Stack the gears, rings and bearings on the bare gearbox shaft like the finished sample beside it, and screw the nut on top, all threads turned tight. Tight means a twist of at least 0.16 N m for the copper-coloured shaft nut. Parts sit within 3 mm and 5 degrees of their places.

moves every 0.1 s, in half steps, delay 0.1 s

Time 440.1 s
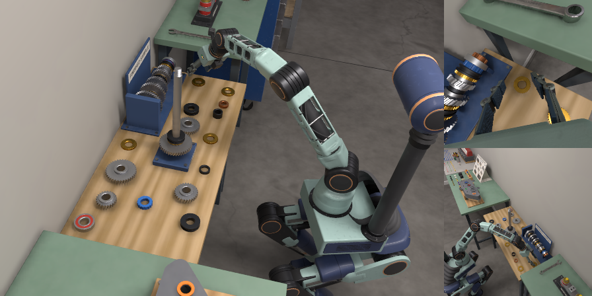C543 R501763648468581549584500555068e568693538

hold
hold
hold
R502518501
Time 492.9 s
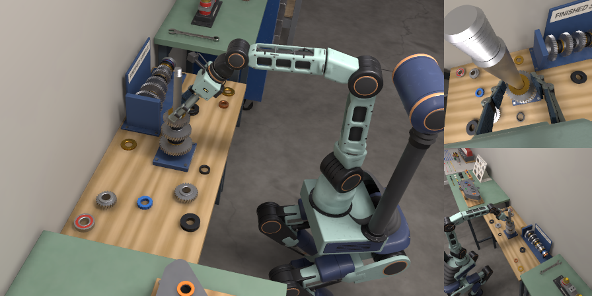C543 R486728540442581509515500599068e614673521

R541486471500494500500
R551492463500492500500
R557500445500486500500
R559512428498480499500
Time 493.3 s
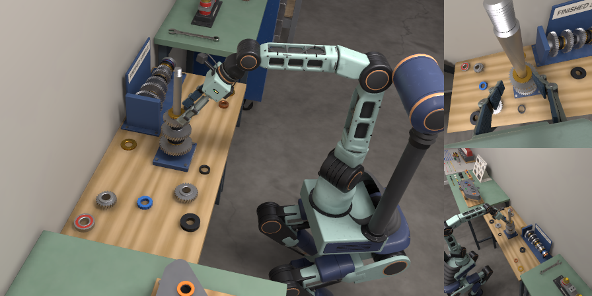C543 R494725534441580507512500599075e624673529

R547526416499476497500
R529538407501474498500
R514546407498474499500
R508550409498472499500
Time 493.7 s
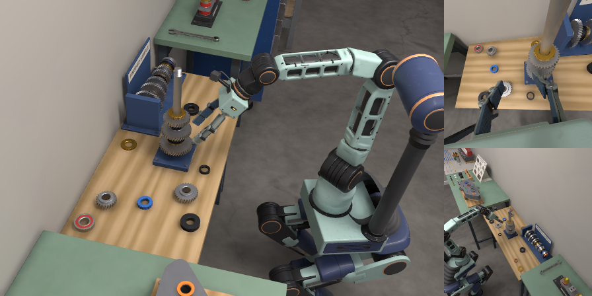C543 R504730516441580497495499600075e632675535

R502554408498470499500
R498554408498470499500
R496556412500472500500
R494558411500474500500
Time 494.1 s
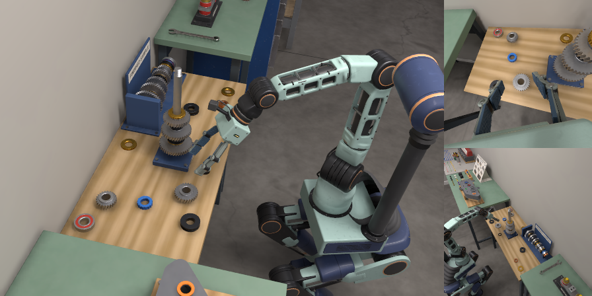C543 R505743493443581483471500596075e626674532

R493556417498478499500
R494552424498482499500
R495548436500486500500
R496540449499490502500
